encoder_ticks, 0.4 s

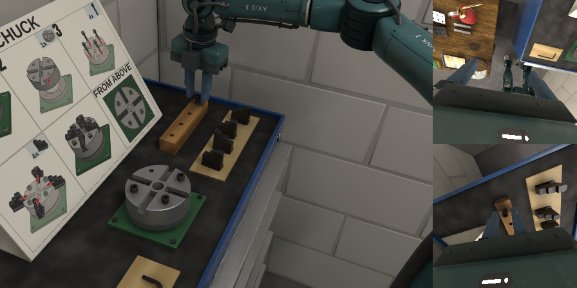R joints 99 51 -106 57 -80 85 -78, 560 -448 56, 1 0 -100, -99 11 -1, 27. L joints -32 138 50 92 130 -95 37, 435 259 285, 0 0 -100, 0 -100 0, 110. Torso joints 443. Base. Camera 245 276 552, 27 -73 -63, -92 -38 6
3170,2626,846,2699,1132,3017,1156,27,1688,3618,2622,3096,3522,971,2467,110,443,0,0,2048

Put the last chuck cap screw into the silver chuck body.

3170,2626,847,2699,1132,3017,1156,0,1688,3618,2622,3096,3522,971,2467,110,443,0,0,2048
